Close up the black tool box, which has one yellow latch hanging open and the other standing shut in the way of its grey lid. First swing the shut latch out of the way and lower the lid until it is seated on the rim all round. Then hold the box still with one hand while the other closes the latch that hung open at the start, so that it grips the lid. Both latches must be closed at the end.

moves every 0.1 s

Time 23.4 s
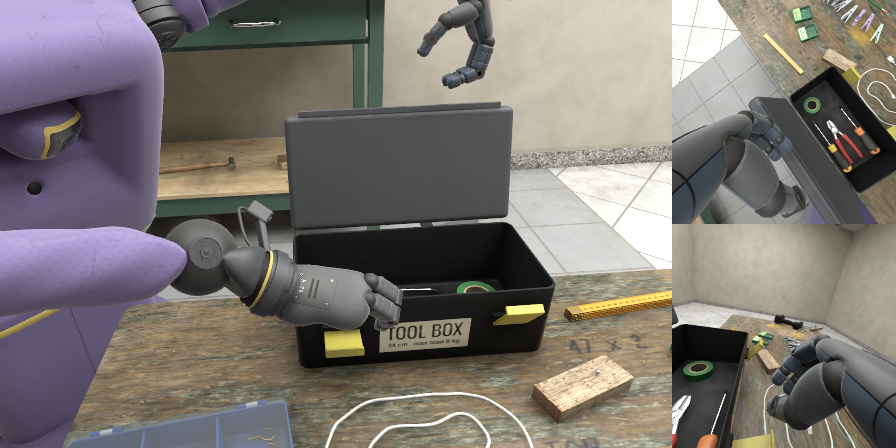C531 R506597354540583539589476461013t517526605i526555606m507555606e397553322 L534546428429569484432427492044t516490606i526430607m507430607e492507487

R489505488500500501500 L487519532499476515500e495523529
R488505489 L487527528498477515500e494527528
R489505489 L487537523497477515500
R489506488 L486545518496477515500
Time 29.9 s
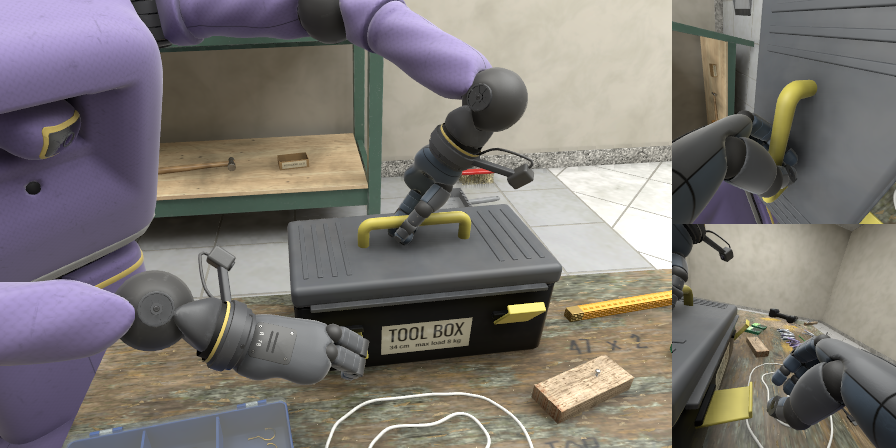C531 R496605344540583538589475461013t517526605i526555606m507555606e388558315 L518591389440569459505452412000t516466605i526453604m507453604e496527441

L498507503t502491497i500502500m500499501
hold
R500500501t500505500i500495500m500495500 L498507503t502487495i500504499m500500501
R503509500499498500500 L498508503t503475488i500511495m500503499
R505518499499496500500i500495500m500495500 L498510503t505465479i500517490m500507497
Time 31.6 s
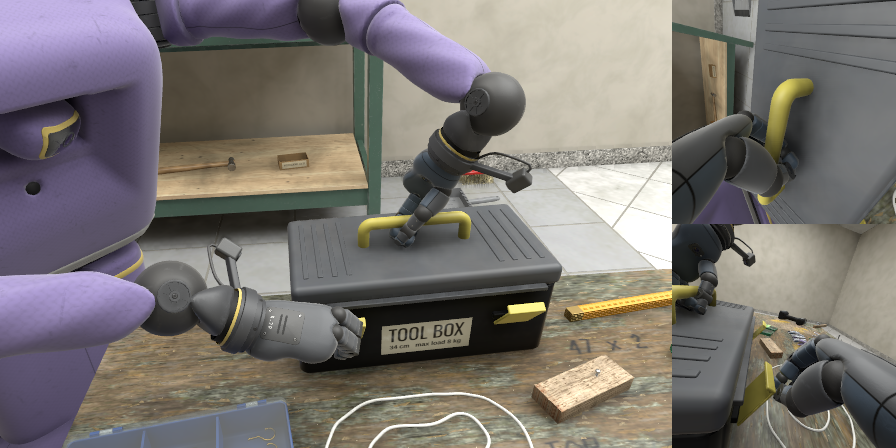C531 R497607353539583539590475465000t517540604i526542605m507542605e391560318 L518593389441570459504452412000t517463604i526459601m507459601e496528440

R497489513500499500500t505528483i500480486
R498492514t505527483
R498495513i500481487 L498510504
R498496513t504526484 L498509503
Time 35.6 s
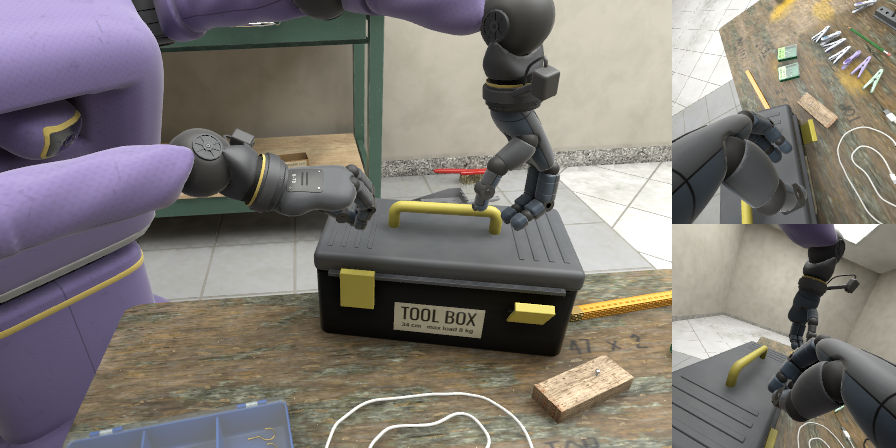C531 R503581382542584535591462483000t516536604i526544607m507544607e402550328 L544575374453586481417450477039t517487606i526433607m507433607e493518435

R505491523501498498500 L510512477490519486500
R506492523501497498500 L509514478490519485500
R507493523501497498500 L508515479490519485500
R507495522502498498500 L508515481490519485500
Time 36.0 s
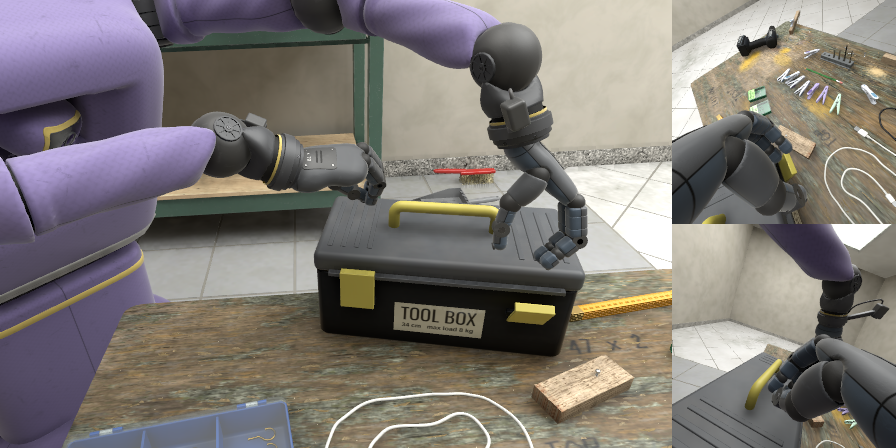C531 R508578393543582538590459486000t516536604i526544607m507544607e406549335 L549582362467592478406470515039t517487606i526433607m507433607e493523435

R507497521503498498500 L508516482490519484500
R508500520503497498500 L506516485490518484500
R507502518503497498500 L504516488490518484500
R505504512 L502513493492515487500
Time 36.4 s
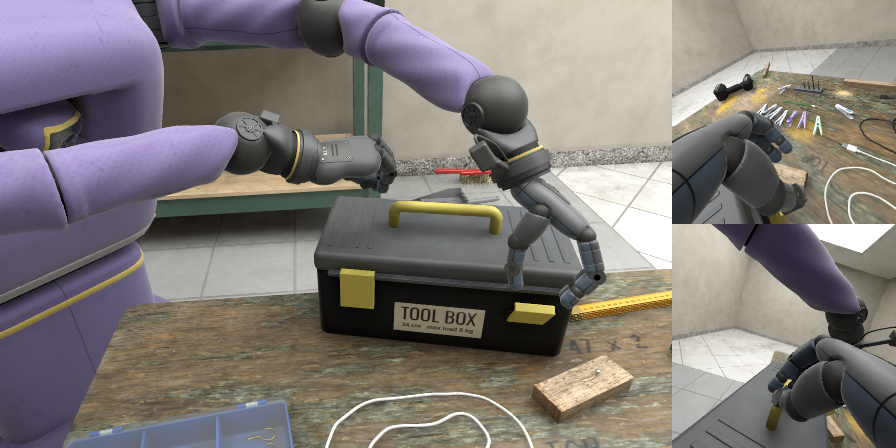C531 R512579402544579543590457488000t516536604i526544607m507544607e409550343 L552591355480594471411495545039t517487606i526433607m507433607e495531438

R502505506502499499500 L500509498494511490500
R500502502 L498504500497506494500
hold
hold
R498499500
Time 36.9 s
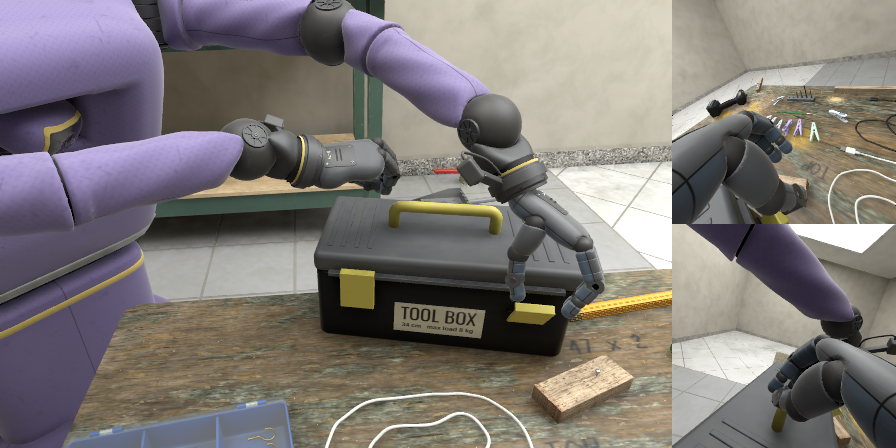C531 R513580403544578544589457488000t516536604i526544607m507544607e409551346 L553593355484594469415503552039t517487606i526433607m507433607e495535440

hold
hold
L497497500
L495496500
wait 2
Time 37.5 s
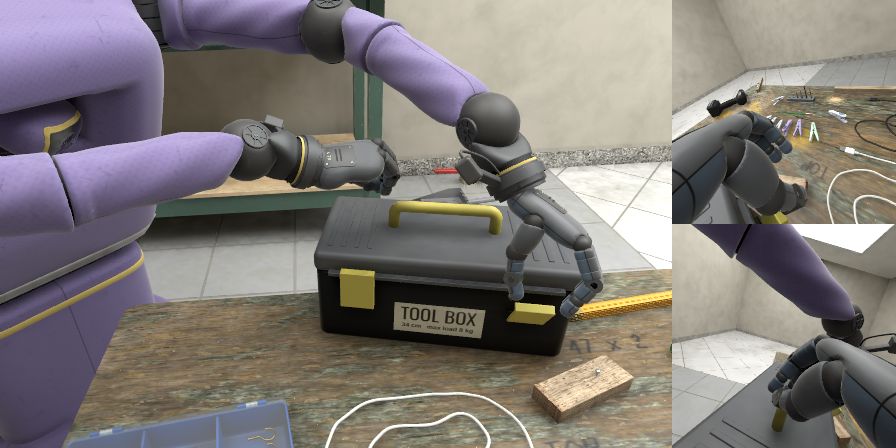C531 R513580403544578544589457488000t516536604i526544607m507544607e409552346 L552592355484594469414503552039t517487606i526433607m507433607e495534440

hold
R492487499498502501500 L495497504501506499500
R485474498496505502500 L491494510502512497500
R477462496495508503500e500478481 L486489519503517495500e505495523
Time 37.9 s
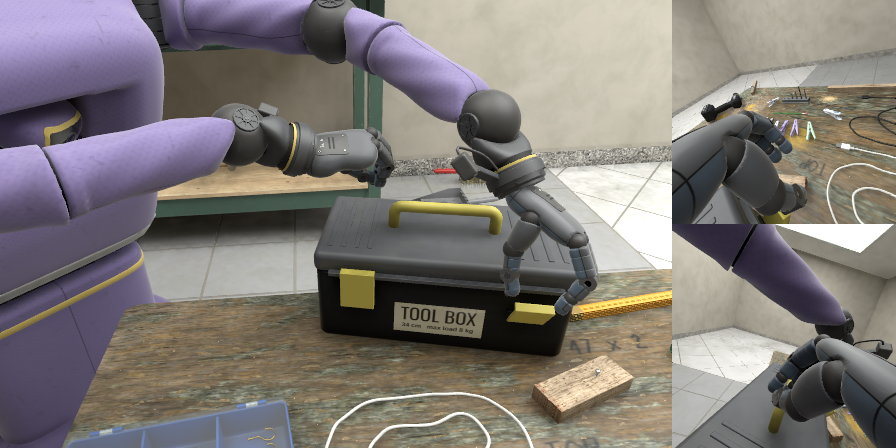C531 R510575402544580541590458486000t516536604i526544607m507544607e409549343 L551592357483594472420504559039t517487606i526433607m507433607e496534443

R471457494494509504500e501463479 L481485526504521494500e506492532
R471464492494509504500e500463483 L477482532504524494500e504494539
R476477493494508504500 L475481536504526494500e502496540
R483492493495507504500 L474480537504526493500
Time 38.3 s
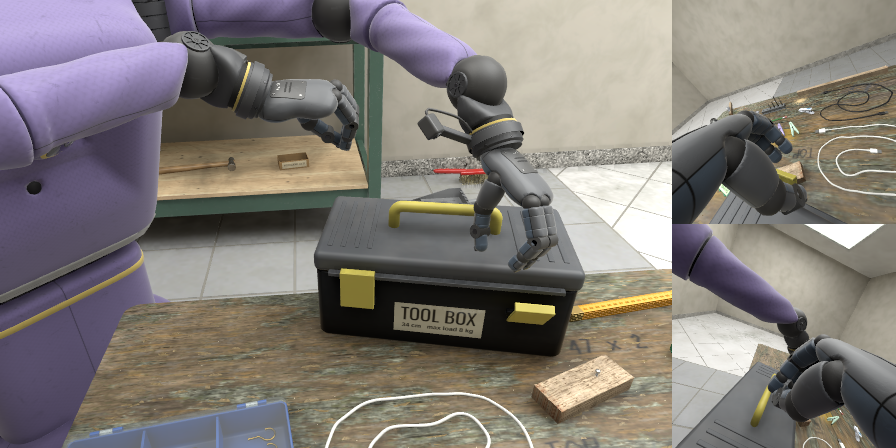C531 R498561400544586528590462477000t516536604i526544607m507544607e409535335 L543586371484597483445506584039t517487606i526433607m507433607e499530461

R488502493496507504500 L474480537504526493500
R493510492496506503500 L474481537505526493500
R496514492497504502500 L473482536505526493500
R498514490499503501500 L474485535504526493500
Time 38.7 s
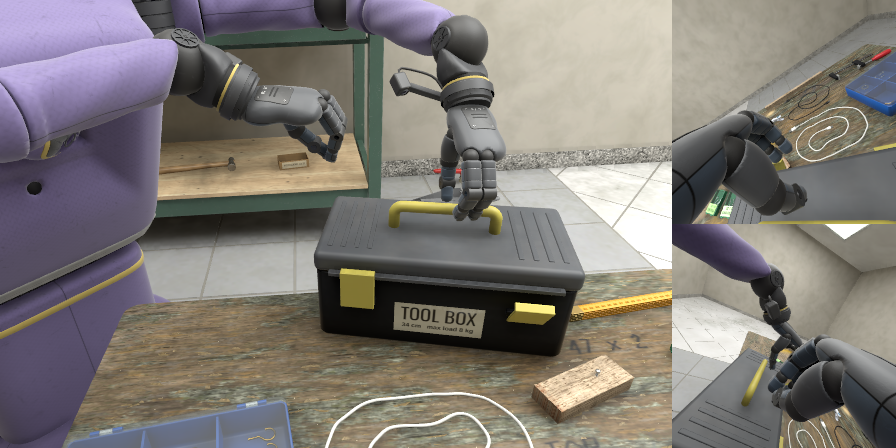C531 R495565396541589519589465471000t516536604i526544607m507544607e408535335 L533578388491599494482505598039t517487606i526433607m507433607e498528478

R499510490499503500500 L476490534504526494500e494498521
R499505492500502500500 L481498526504522495500
R499499494 L488504515503516496500
R499498496500501500500 L493505507502509498500
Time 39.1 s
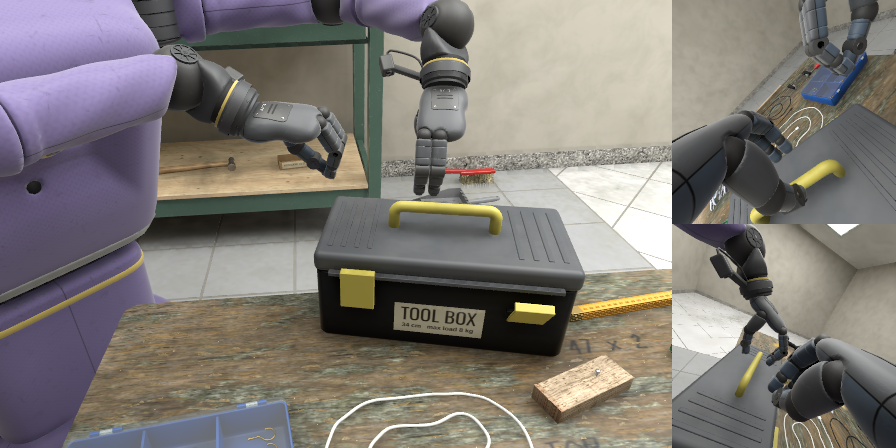C531 R495568392542589518588465469000t516536604i526544607m507544607e407537333 L526577400498600500515500599039t517487606i526433607m507433607e496528486

hold
R498498501500500500500
hold
hold
hold
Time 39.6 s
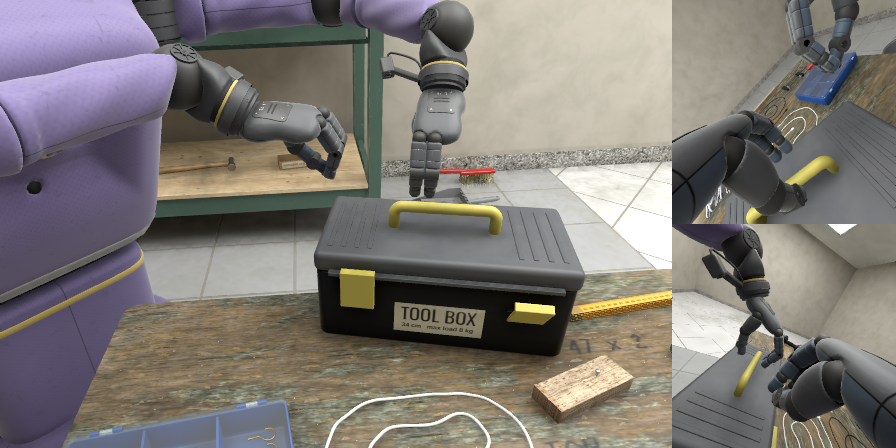C531 R495568392541589517588465468000t516536604i526544607m507544607e407537333 L525578401498600501518500598039t517487606i526433607m507433607e495528486

R499498499 L500499499
R500498499
L500498499
hold
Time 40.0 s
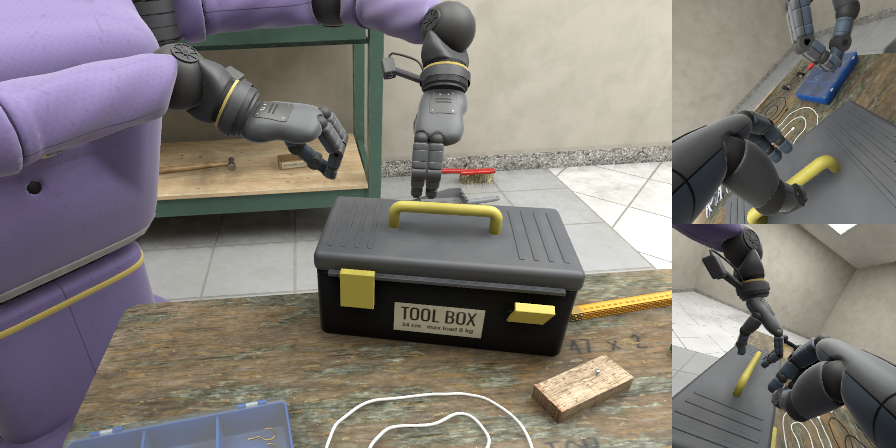C531 R495568392541589517588465468000t516536604i526544607m507544607e407537333 L526578400498600501518500598039t517487606i526433607m507433607e496528486

hold
hold
L499505500t500496500i500505500m500505500
L499511500500499499500
L499513501i500505500m500505500
